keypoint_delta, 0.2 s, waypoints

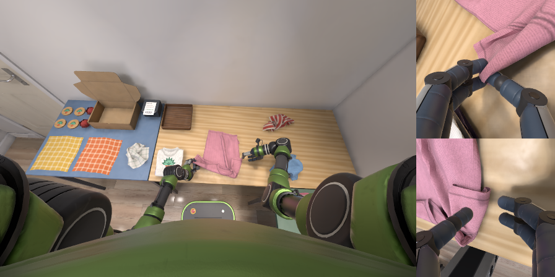R 244 936 339, -40 92 1, 92 40 1, 30, tips 0 -24 146, 12 23 147, -12 23 147. L -93 966 317, 23 65 72, 42 60 -68, 0, tips 0 6 146, 12 -6 147, -12 -5 146. Base. Head 0 63. Camera 1003, 0 89 45, 100 0 0

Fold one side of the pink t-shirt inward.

R503504507497497497496499497t500500500i500500500m500500500 L500500499500500501500500501t500470480i500524486m500523487 B500500500
